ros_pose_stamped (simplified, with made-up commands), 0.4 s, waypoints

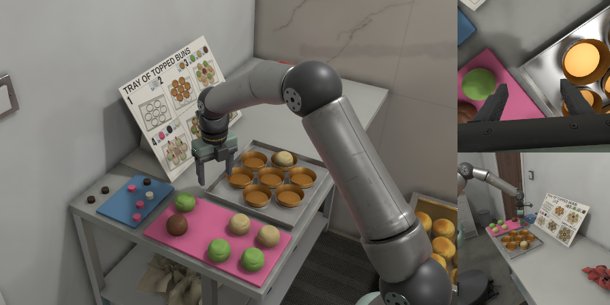R 604 -138 75, 0 0 -100, -36 -93 0, 73. Base. Camera -30 603 863, 50 -63 -59, -78 -62 0
pose: {position: {x: 0.6039, y: -0.1378, z: 0.0750}, orientation: {x: 0.983, y: -0.183, z: 0.001, w: 0.002}}
gripper: {position: 0.0729}
base: {forward: 0.0000, left: 0.0000, turn_left: 0.000}

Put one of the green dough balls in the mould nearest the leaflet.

pose: {position: {x: 0.6329, y: -0.0467, z: 0.0710}, orientation: {x: 0.983, y: -0.183, z: 0.001, w: 0.001}}
